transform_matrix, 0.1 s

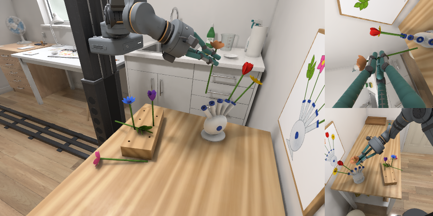R 659 -196 302, 68 57 -46, 27 -78 -57, 10. Base. Camera 733 -818 464, -35 78 -52, 91 41 0
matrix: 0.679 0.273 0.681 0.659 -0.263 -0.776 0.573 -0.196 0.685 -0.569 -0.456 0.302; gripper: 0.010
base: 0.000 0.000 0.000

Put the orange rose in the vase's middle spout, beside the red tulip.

matrix: 0.659 0.274 0.700 0.676 -0.386 -0.677 0.627 -0.207 0.646 -0.684 -0.340 0.316; gripper: 0.008
